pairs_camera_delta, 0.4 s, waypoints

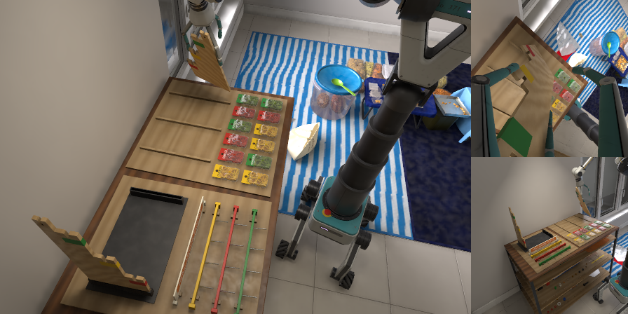R -93 -405 1204, 10 35 93, 99 -1 -11, 135, tips 0 -79 200, 54 31 203, -69 40 200. Base. Camera 1020, 4 -62 -79

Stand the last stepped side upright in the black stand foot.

position x=-21 y=+41 z=-44 rotation rx=-1.0 ry=+15.4 rz=+25.8 grip=-15 thumb thumb_x=+1 thumb_y=+12 thumb_z=+2 index index_x=+0 index_y=+0 index_z=+0 middle middle_x=+14 middle_y=-16 middle_z=+2 | base forward=+0 left=+0 turn_left=+0.0
